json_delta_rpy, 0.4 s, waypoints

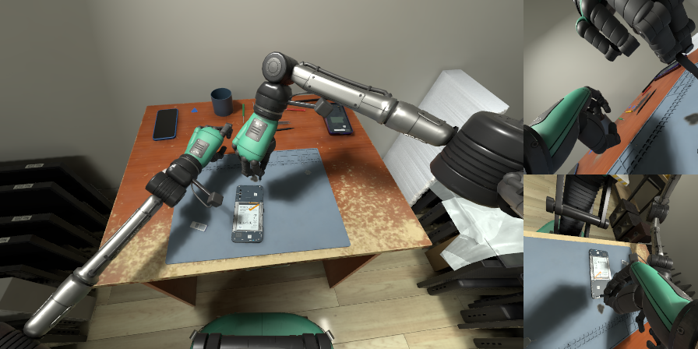R 472 3 848, 11 -5 -99, -80 58 -12, 0, tips 13 38 124, 21 50 124, 5 52 121, -9 33 67, -19 34 62. L 590 99 824, 73 -26 -63, -52 38 -76, 10, tips 17 -29 107, 18 -65 108, 6 -43 74, -10 -40 66, -21 -40 60. Base. Head 0 44. Camera 148 0 1258, 60 0 -80, 0 -100 0

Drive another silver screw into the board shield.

{"right": {"position": {"x": -0.5, "y": 0.6, "z": -0.3}, "rotation": {"roll": -0.1, "pitch": 0.0, "yaw": -10.4}, "thumb": {"thumb_x": 0.9, "thumb_y": 9.3, "thumb_z": -2.8}, "index": {"index_x": -0.4, "index_y": -3.8, "index_z": -1.5}, "middle": {"middle_x": 0.3, "middle_y": -3.8, "middle_z": -1.8}, "ring": {"ring_x": -0.2, "ring_y": -0.1, "ring_z": -0.6}, "little": {"little_x": 0.9, "little_y": 0.2, "little_z": 0.4}}, "left": {"thumb": {"thumb_x": 0.0, "thumb_y": 0.5, "thumb_z": 0.3}, "index": {"index_x": 0.1, "index_y": 0.6, "index_z": -0.1}, "middle": {"middle_x": -0.1, "middle_y": -0.1, "middle_z": 0.2}, "ring": {"ring_x": -0.1, "ring_y": -0.4, "ring_z": -0.7}, "little": {"little_x": 0.2, "little_y": 0.0, "little_z": 0.2}}, "base": {"forward": 0.0, "left": 0.1, "turn_left": 0.0}, "head": {"pan": 0.1, "tilt": 0.0}}
